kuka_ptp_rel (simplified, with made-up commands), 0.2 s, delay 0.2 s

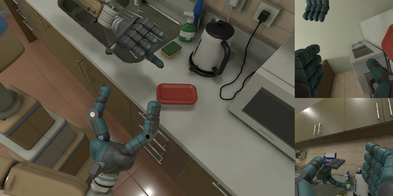R joints 41 -5 39 123 -92 -13, 546 125 324, -13 83 54, 99 16 0, 107, tips 0 -68 181, 43 65 183, 14 65 183, -14 65 183, -43 65 183. L joints -25 48 115 -3 11 25, 487 379 249, 95 -33 1, 13 35 -93, 120, tips 0 74 180, 43 -71 184, 14 -71 184, -14 -71 184, -43 -71 184. Torso joints 668. Camera 703 -85 757, -24 48 -84, 88 48 2

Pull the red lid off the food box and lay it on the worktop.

R: PTP_REL {A1 -0.04, A2 0.02, A3 0.12, A4 0.00, A5 0.03, A6 0.10}
R: GRIP(108.3)
L: PTP_REL {A1 0.01, A2 0.00, A3 -0.02, A4 -0.04, A5 0.01, A6 0.05}
L: GRIP(119.6)
